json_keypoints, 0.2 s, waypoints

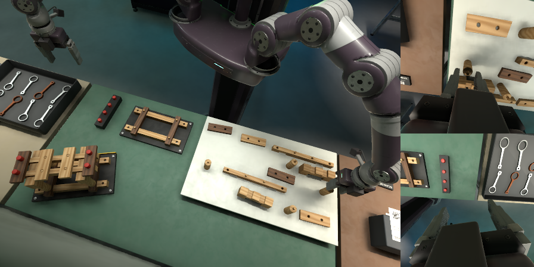R 510 -395 225, 0 0 -100, 64 -77 0, 94. L 155 664 84, 0 -1 -100, 42 -91 1, 36. Base. Camera 650 388 819, -38 -28 -88, -67 74 5
{"right": {"points": [510.4, -394.6, 345.0, 473.8, -351.0, 225.0, 546.7, -438.7, 225.1]}, "left": {"points": [155.4, 664.4, 203.6, 167.1, 638.2, 83.7, 143.6, 689.0, 83.4]}, "base": [0.0, 0.0, 0.000]}

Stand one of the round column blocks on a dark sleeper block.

{"right": {"points": [510.6, -394.7, 344.9, 474.1, -351.0, 224.9, 546.9, -438.7, 224.9]}, "left": {"points": [157.7, 663.0, 187.5, 169.0, 636.8, 67.6, 145.5, 687.6, 67.4]}, "base": [0.1, 0.0, -0.001]}
